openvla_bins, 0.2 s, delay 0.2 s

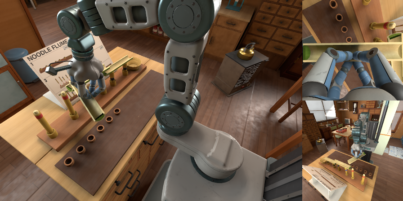R -229 -28 600, -16 67 72, 13 -71 69, 5, tips 0 -12 156, 12 0 156, 0 12 156, -12 0 156. Base. Camera 694, 6 -67 -74

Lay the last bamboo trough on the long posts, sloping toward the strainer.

103 126 121 121 152 177 0 128 128 128 128 128 128 128 128 128 128 128 128 128 128 128
